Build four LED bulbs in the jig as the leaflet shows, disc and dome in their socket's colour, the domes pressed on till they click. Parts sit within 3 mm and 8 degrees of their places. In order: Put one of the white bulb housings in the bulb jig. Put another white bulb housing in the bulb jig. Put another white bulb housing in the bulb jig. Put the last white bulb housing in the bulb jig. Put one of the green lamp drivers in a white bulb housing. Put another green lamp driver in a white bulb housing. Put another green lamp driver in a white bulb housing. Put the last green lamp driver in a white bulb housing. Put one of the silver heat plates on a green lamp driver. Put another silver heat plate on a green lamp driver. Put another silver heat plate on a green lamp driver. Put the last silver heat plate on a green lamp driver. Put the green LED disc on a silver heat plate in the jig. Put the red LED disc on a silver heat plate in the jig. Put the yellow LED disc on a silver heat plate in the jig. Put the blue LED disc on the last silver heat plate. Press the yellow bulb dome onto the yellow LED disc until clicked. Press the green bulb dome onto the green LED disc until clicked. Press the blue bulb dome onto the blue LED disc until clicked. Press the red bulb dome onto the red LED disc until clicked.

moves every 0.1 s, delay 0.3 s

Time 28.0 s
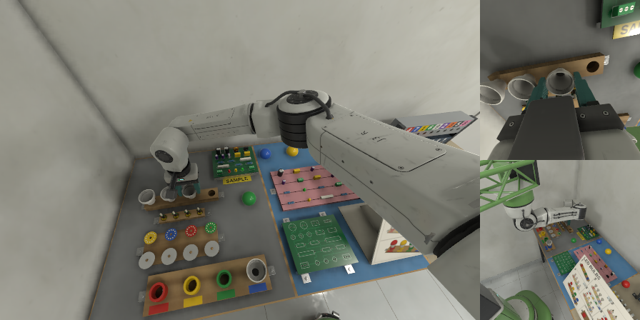C550 R457637327500600500599500516053e535551320

R516469470
R522477459
R525486453
R526492450
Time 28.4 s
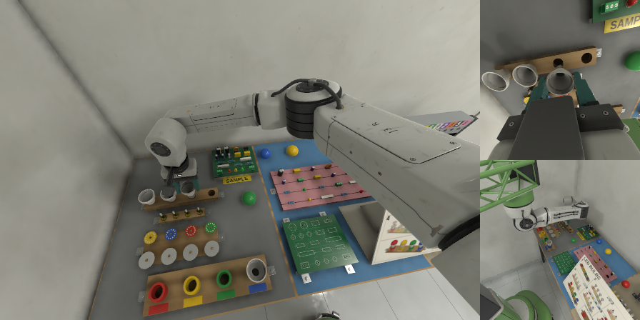C550 R459627323500600500599500516053e538547322

R527495449
R527497449e511502501
R528499449e508505500
R527500449e503506499
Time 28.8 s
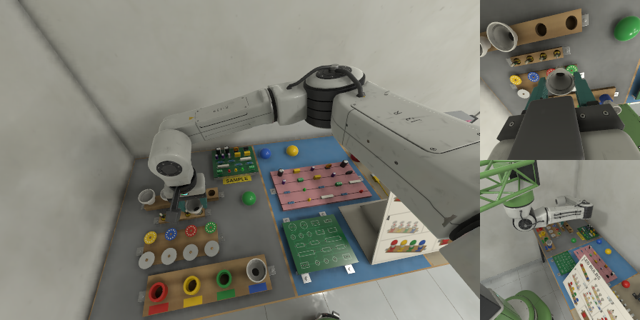C550 R468621306500600501599500516053e546542325

R526501450e499507499
R526503450e495510498
R526506452e491513496
R520508462
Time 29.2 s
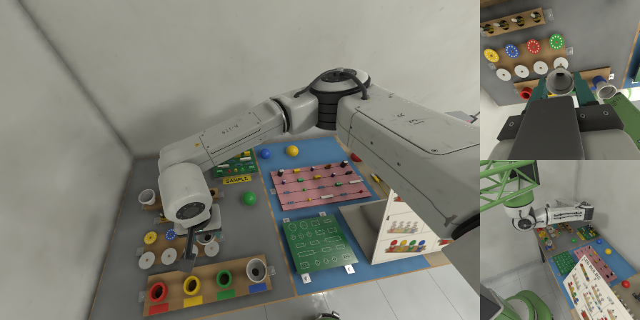C550 R481621282500600500599500516053e549543325

R514510474
R507506487
R502502496
hold
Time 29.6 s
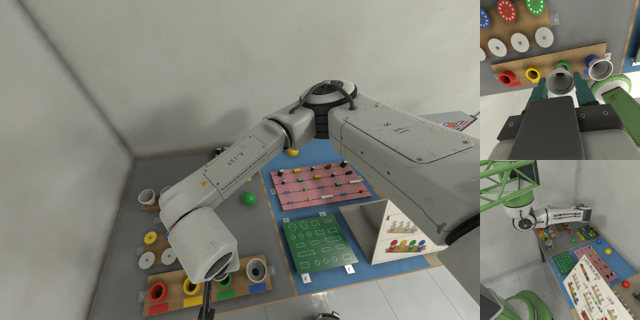C550 R490624264500600500599500516053e546548323

hold
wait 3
R500505499
R500511499
R500517499
